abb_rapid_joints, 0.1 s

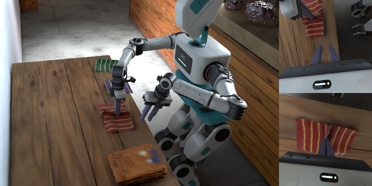R joints 92 -6 -95 53 -85 87 59, 530 54 825, 0 0 -100, 0 100 0, 3. L joints 107 71 -95 118 -79 76 -45, 440 252 921, 23 -27 -93, -97 0 -24, 30. Torso joints 262. Base. Camera 929 1431 1864, -30 -79 -53, -95 32 6
T_ROB_R: MoveAbsJ [92.4,-5.7,-95.2,53.1,-85.0,87.1,58.8], vmax, fine, tool0;
T_ROB_R: g_MoveTo 2.6;
T_ROB_L: MoveAbsJ [107.2,71.2,-94.8,118.1,-78.9,76.4,-44.9], vmax, fine, tool0;
T_ROB_L: g_MoveTo 30.0;
Set_torso [261.6];
Set_base [0.0,0.0,0.0];

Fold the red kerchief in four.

T_ROB_R: MoveAbsJ [93.5,-5.7,-94.4,52.6,-84.2,88.4,58.5], vmax, fine, tool0;
T_ROB_R: g_MoveTo 0.0;
